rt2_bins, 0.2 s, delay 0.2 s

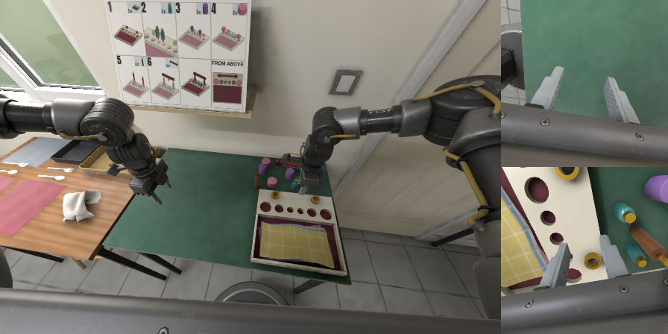R 515 -179 896, 0 1 -100, 99 -10 0, 40. L 425 322 952, 0 0 -100, 99 -10 0, 55. Base. Head 3 49. Camera 128 4 1443, 66 3 -75, 5 -100 0

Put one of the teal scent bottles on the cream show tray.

0 128 128 128 128 128 128 162 128 128 128 128 128 128 127 149 128 128 128 128
